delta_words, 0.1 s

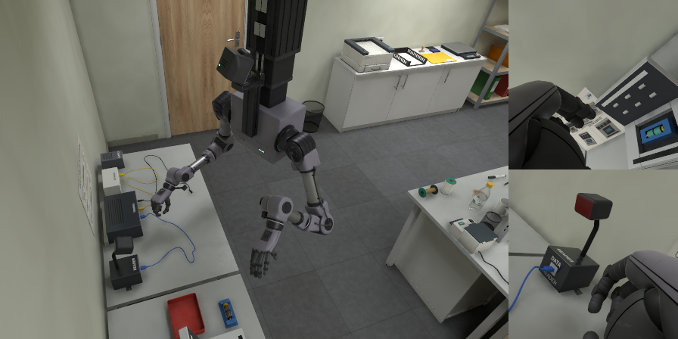R -396 1403 1247, -5 91 -40, -57 -36 -74, 9, tips 16 29 108, 22 63 110, 5 44 74, -11 40 66, -27 38 60. L 106 1107 765, 20 90 -38, 71 14 69, 96, tips 15 12 123, 26 -105 124, 5 -106 125, -16 -106 122, -40 -102 103. Base. Camera 1535, 4 65 76, 100 -6 0

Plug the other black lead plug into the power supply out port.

R right 1 down 1 away 2 tipaway 0 open 1t500499499i500500499m500500499r500500500 L right 1 down 1 away 2 tipaway 0t500500500 B468495456
